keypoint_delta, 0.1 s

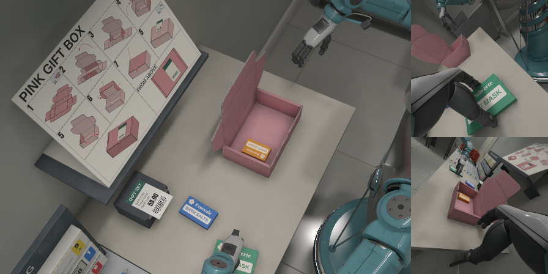R 239 1227 931, -9 100 -4, -84 -10 -53, 69, tips 15 5 124, 21 89 125, 4 89 125. L -11 1359 358, 0 100 -1, -29 -1 -96, 79, tips 15 1 126, 21 -94 128, 4 -93 125. Base. Camera 1377, -6 88 48, 100 7 0

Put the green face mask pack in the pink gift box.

R500500500504500503496499498t500500500i500500500m500500500 L501468507507500514494499487t500493501i500501500m500500500 B500500500
